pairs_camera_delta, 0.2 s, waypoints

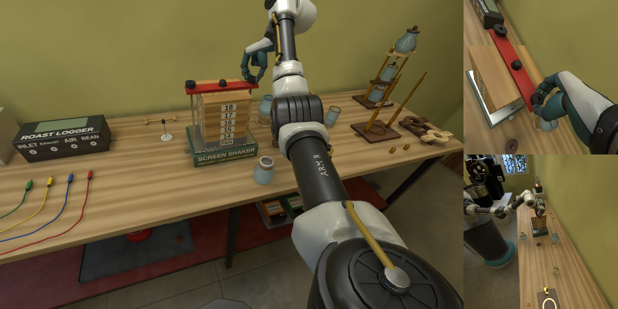R 73 -266 719, -6 72 69, -77 -47 42, 22, tips 16 29 124, 24 68 125, 6 64 124, -10 40 63, -21 39 57. Base. Head -42 40. Camera 602, 6 -72 -69

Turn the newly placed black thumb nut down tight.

position x=+0 y=+0 z=-1 rotation rx=-0.5 ry=+5.0 rz=+4.8 grip=-15 thumb thumb_x=+3 thumb_y=+34 thumb_z=-15 index index_x=-3 index_y=-19 index_z=-6 middle middle_x=+0 middle_y=-15 middle_z=-7 ring ring_x=+0 ring_y=+0 ring_z=-2 little little_x=+1 little_y=+1 little_z=-2 | base forward=+0 left=+0 turn_left=+0.0 | head pan=+0.8 tilt=+0.2
